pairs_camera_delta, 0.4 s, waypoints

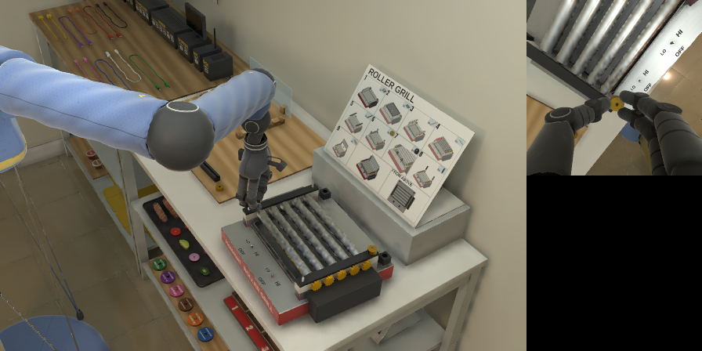R -19 64 1673, 0 77 64, -48 56 -68, 11, tips 0 -17 175, 15 18 177, -15 17 177. Base. Camera 2160, 0 -78 -63

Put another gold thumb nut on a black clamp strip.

position x=+50 y=+69 z=-89 rotation rx=-0.4 ry=-18.9 rz=-16.1 grip=-11 thumb thumb_x=+0 thumb_y=+14 thumb_z=-6 index index_x=+0 index_y=-13 index_z=-5 middle middle_x=+0 middle_y=-11 middle_z=-4 | base forward=+0 left=+0 turn_left=+0.0
